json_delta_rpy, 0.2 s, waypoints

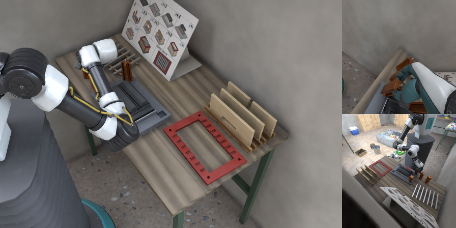R 393 -281 117, -1 0 -100, 85 53 -1, 20, tips 15 28 124, 24 62 125, 7 62 125, -10 43 56, -22 42 51. Base. Camera -652 -466 1071, 65 -8 -76, -11 -99 0

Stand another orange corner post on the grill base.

{"arm": {"position": {"x": 0.0, "y": 0.7, "z": 0.3}, "rotation": {"roll": 0.0, "pitch": 0.5, "yaw": 0.0}, "grip": 0.22, "thumb": {"thumb_x": 0.0, "thumb_y": -2.0, "thumb_z": 0.0}, "index": {"index_x": 0.0, "index_y": 2.0, "index_z": 0.0}, "middle": {"middle_x": 0.0, "middle_y": 2.0, "middle_z": 0.0}, "ring": {"ring_x": -0.1, "ring_y": 0.2, "ring_z": -0.1}, "little": {"little_x": 0.3, "little_y": 0.0, "little_z": -0.1}}, "base": {"forward": -0.3, "left": -0.4, "turn_left": 0.0}}
